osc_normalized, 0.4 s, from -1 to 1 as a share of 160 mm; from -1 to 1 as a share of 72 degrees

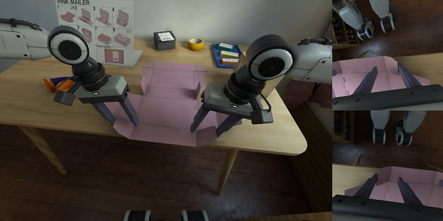R 379 -126 47, 3 20 -98, 12 97 20, 71. L 412 140 48, -3 -20 -98, 12 97 -20, 70. Base. Head 0 50. Camera 147 0 424, 64 0 -77, 0 -100 0

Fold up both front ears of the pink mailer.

[0.015, 0.126, 0.095, 0.017, -0.004, -0.001, 0.38, -0.016, -0.128, 0.093, -0.022, 0.005, 0.000, 0.37, 0.000, 0.000, 0.000, 0.000, 0.000]
